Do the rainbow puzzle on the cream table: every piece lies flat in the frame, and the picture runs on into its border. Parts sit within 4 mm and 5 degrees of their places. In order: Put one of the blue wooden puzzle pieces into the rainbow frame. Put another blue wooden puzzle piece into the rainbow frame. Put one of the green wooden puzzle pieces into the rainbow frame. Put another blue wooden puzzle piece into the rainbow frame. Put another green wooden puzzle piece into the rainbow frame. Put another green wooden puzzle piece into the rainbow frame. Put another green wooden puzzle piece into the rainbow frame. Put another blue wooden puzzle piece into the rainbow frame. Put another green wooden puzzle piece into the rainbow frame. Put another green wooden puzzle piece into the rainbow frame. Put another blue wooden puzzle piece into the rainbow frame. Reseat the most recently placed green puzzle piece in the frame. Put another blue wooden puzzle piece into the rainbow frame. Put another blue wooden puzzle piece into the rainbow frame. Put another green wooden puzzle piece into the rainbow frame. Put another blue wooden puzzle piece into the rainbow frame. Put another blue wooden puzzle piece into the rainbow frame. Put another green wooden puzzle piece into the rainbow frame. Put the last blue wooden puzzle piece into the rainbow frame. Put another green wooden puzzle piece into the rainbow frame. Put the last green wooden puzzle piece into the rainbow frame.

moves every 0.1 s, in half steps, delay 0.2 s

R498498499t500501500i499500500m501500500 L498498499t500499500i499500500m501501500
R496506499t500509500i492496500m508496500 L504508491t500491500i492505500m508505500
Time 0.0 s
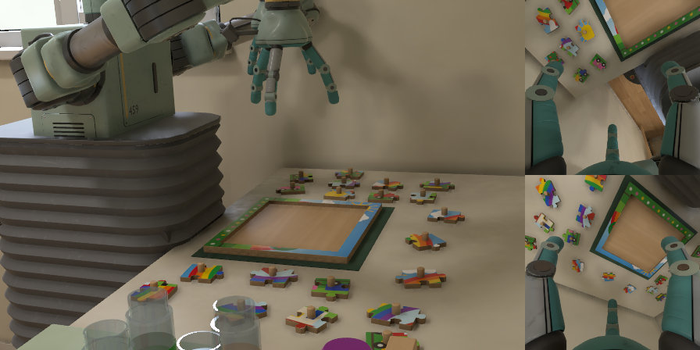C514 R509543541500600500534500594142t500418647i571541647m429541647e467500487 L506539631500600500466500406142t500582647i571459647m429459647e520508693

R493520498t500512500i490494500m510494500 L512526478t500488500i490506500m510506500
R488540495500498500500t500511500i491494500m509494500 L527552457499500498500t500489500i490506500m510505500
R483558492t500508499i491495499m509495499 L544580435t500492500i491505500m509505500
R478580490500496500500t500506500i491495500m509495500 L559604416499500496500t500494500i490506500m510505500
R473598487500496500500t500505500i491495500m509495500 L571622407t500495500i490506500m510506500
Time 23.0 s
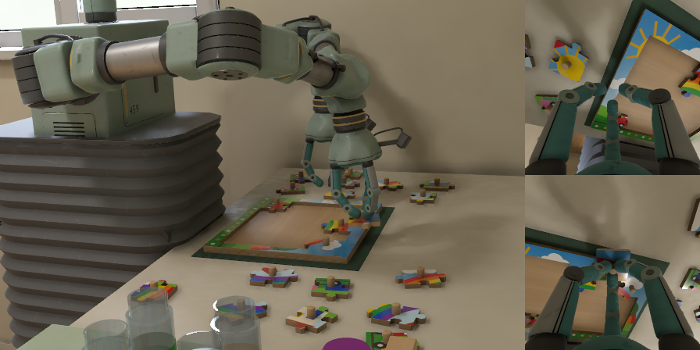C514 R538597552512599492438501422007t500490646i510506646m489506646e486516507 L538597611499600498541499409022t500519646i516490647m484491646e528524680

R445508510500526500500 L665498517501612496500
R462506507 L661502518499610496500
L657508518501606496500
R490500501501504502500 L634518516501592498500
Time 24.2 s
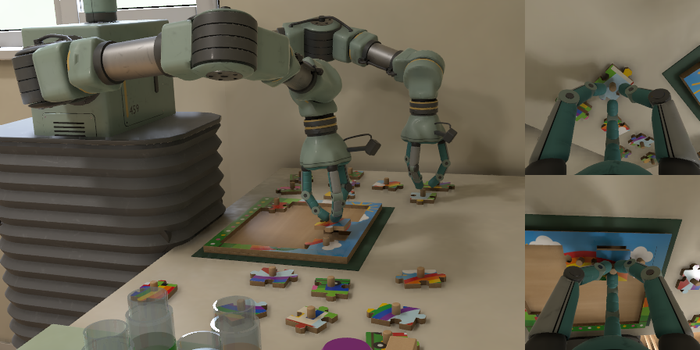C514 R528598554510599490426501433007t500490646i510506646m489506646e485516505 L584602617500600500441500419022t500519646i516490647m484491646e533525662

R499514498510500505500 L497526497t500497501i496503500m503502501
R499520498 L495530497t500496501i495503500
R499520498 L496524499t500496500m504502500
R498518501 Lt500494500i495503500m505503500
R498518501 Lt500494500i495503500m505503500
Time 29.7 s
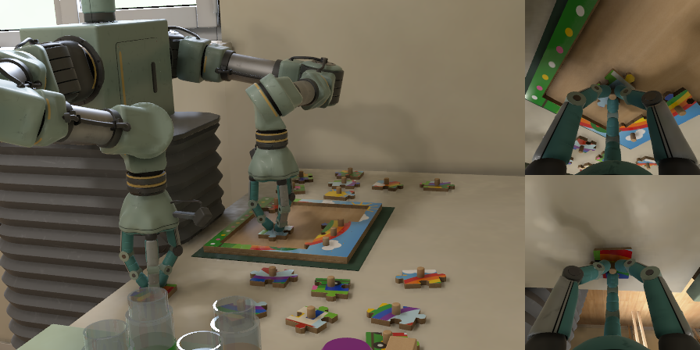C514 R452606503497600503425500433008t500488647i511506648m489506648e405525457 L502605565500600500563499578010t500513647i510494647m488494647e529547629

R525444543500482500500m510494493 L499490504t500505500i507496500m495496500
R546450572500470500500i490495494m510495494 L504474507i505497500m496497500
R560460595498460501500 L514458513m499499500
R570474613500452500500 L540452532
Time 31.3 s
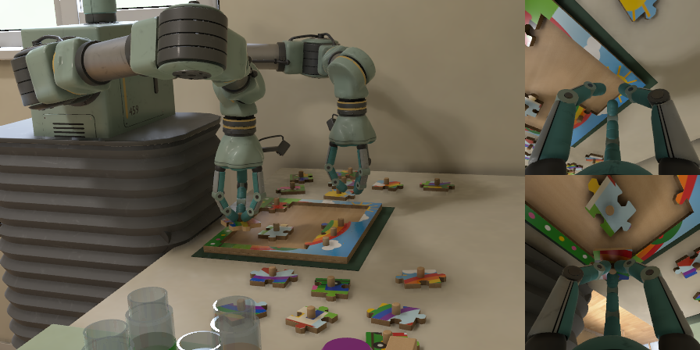C514 R490596562495600499504499400007t500489646i510506646m490506646e480514498 L551597603500600500564500577022t500519646i517490646m484491646e531535670

R575496624501448498500 L633496608500502500500
R574498622501448498500 L633496608
R574498622502448499500 L632498606
R570502615502450499500 L630502604
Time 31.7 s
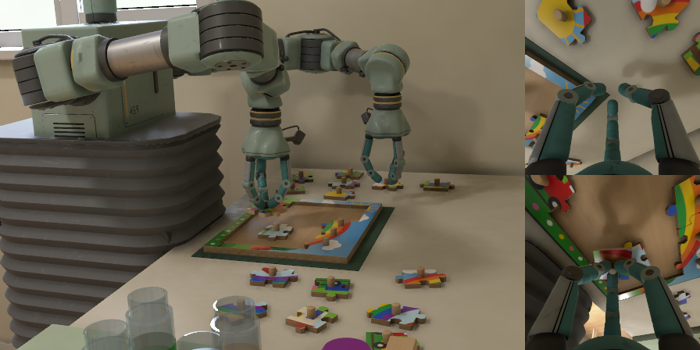C514 R502596581496600498530499405007t500489646i510506646m490506646e490513518 L572597619499600500564501577022t500519646i517490646m484491646e530533676

R566504608502452499500 L624510598
R555508590501460498500 L603518583
R541510571501468498500 L578526563501502498500
R525508545 L547522541
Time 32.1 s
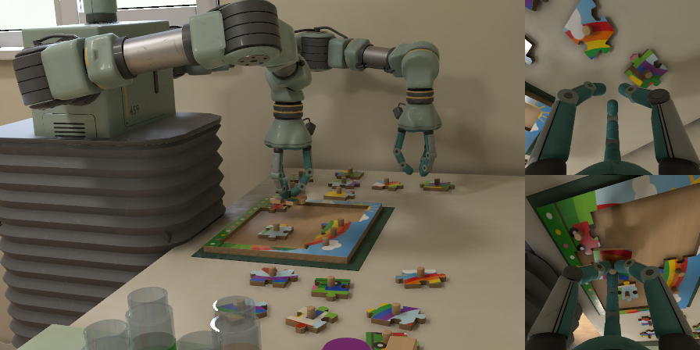C514 R512597596496600497551500414007t500489646i510506646m490506646e495514536 L589598633499600500565501576022t500519646i517490646m484491646e531532671

hold
R504500507500496500500 L504502507501500498500
hold
L496496499
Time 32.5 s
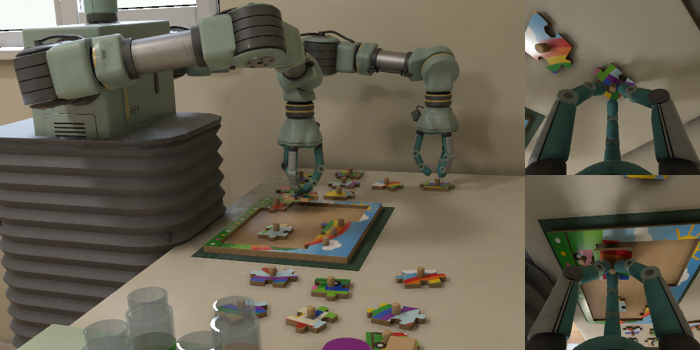C514 R516599604497600497560500420007t500489646i510506646m490506646e496516543 L597602640499600500565500576022t500519646i517490646m484491646e532534666

hold
R498500499502500499500 L496500499
R497510497506502498500 L495512497
R496520495510502497500 L495526495t500496500i497502500m503502500
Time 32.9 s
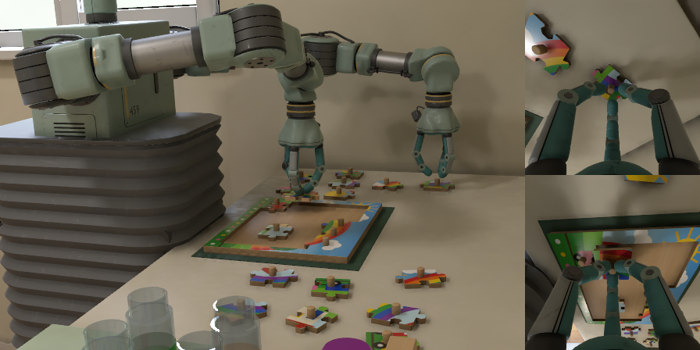C514 R516599604496600497561500420007t500489646i510506646m490506646e496516543 L598602640500600500565500576022t500519646i517490646m484491646e532534666

R496528495 L495528495t500495500i496502500m504502500
R495528497 L497522497i496502500m504502500
R496522499 L496510499t500495500i496502500m504502500
R497516503t500506497i493495496m507496497 Lt500495500i496503500m504502500
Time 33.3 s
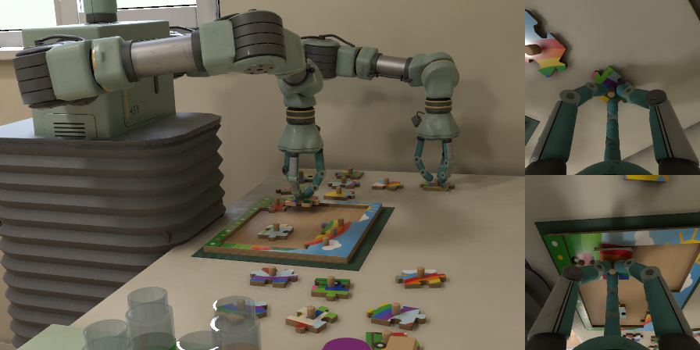C514 R516602603497600501560502420007t500489646i510506646m490506646e496519540 L597606639500600500565500576015t500514646i514492646m487492647e532537665

R497510503t500502499i498498499m502499499 Lt500495500i496503500m504503500
R499508502t500499500i501500500m500500499 Lt500499500i499501500m501501500
Rt500497500i503501500m499500499 Lt500497498i495503497m505503497
Rt500496500i504501500m499501499 Lt500494496i491505494m509505494
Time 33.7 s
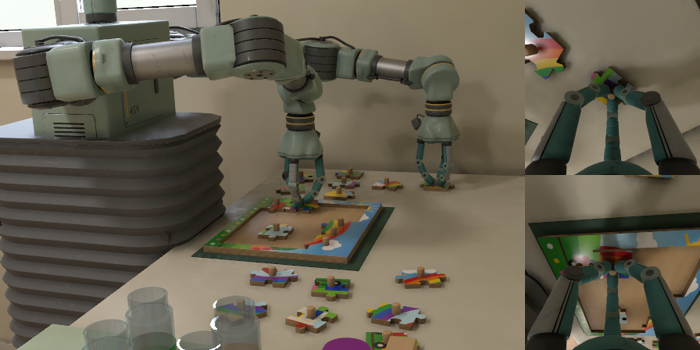C514 R516605603497600501560502420009t500488646i510507646m488507647e496521541 L597607639500600500565500576009t500511647i512493647m489494647e532537665

R498494499t500495500i504502500m497502500 Lt500491495i489506493m512506493
R497488497t500495500i504502500m496502500 L496492499m511506494
R496470495m497502500 L495476497t500492496
R499456488 L490456495
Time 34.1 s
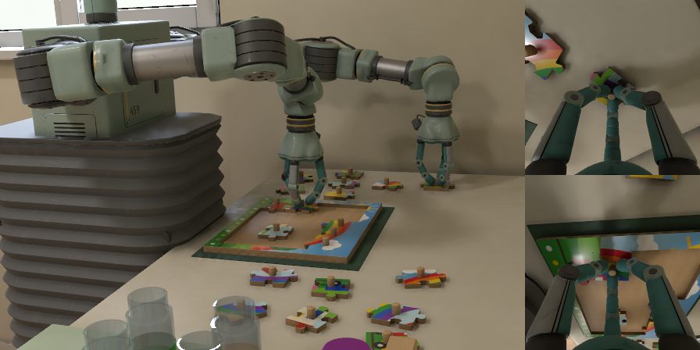C514 R516605604497600501560502420019t500483646i515509646m485509646e496521541 L597607639500600500565500576007t500510646i511494646m490495646e532537665

R504446457499502498500t500499501i501501501 L473436477500502500500
R512448420499506498500 L447428453
R520460380499508498500 L418436426500506500500
R524474352500510500500 L393454404500506500500
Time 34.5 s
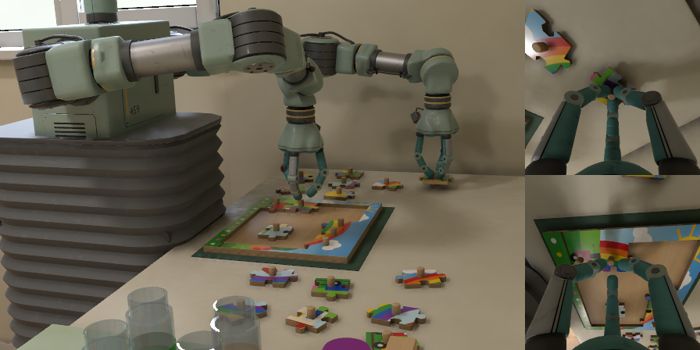C514 R517598597498600501559502419022t500481647i516510647m483510646e495516536 L594599636500600500565500576007t500510646i511494646m490495646e532533668

R527486338500512500500 L379474391500508500500
R529492334500512500500 L373486384500508500500
R529496332500512500500 L373492384500508500500
R529496332499512498500 L371496385498508501500
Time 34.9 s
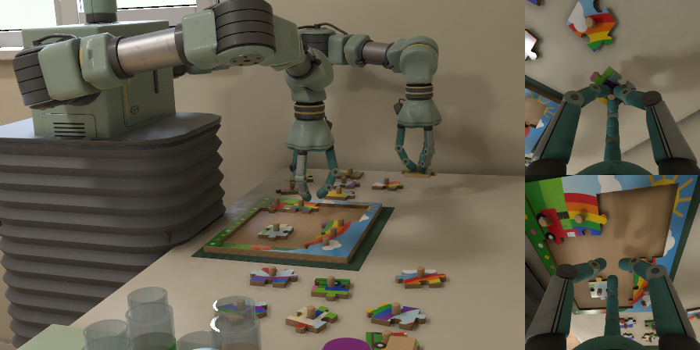C514 R522595573498600501554502416022t500481647i516510647m483510646e490512518 L577594619501600500568499573007t500510646i511494646m490495646e531530673

R528498330499512498500 L371496385499508502500
R526498330498512499500 L371498383499508502500
R526498330498512499500 L373498382501508502500
R526498330498512499500 L373498382500508500500
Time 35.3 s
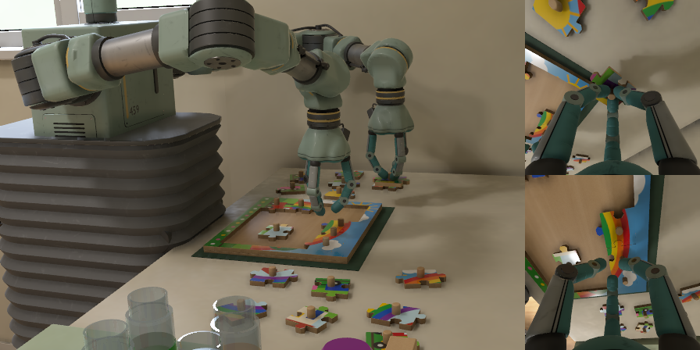C514 R526595551499600501549502413022t500481647i516510647m483510646e482512501 L560594604500600500571500570007t500510646i511494646m490495646e532531669

R529498332499512498500 L373496382500508500500
R529498332499512498500 L373496382500508500500
R529498332499512498500 L373496382500510500500
R527498332498512499500 L373498384
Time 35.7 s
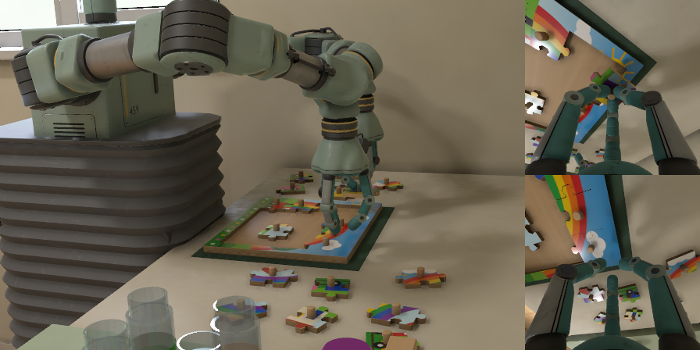C514 R531595526499600501544501410022t500481647i516510647m483510646e474513490 L542594586501600500574499567007t500510646i511494646m490495646e533533656

R526498337498512501500 L376498388498508501500
R526496345498512499500 L382498392498508501500
R522496365499510498500 L396498407
R517496393499508498500 L416496426500506500500
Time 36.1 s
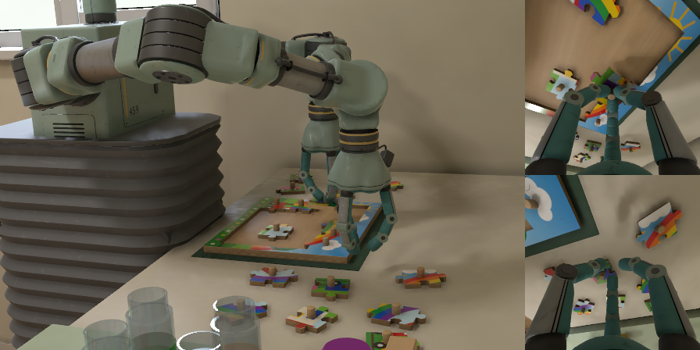C514 R535596500500600501538501408022t500481647i516510647m483510646e470515485 L523594569501600500577499564007t500510646i511494646m490495646e533534638

R509496431 L445496453
hold
L488498493
L496498501499500502500
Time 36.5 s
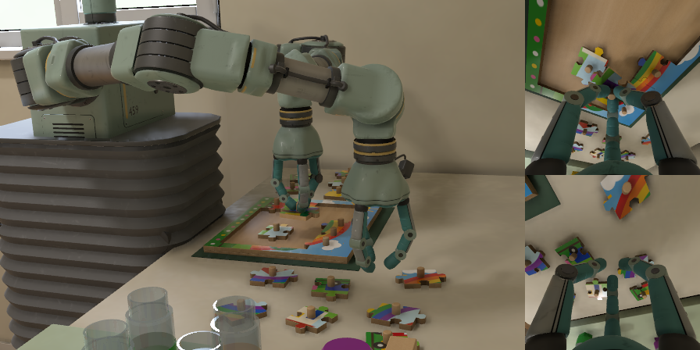C514 R538596486500600501535501406022t500481647i516510647m483510646e469517484 L512594559501600501578499562007t500510646i511494646m490495646e530535627

hold
hold
B500499501
B497492508
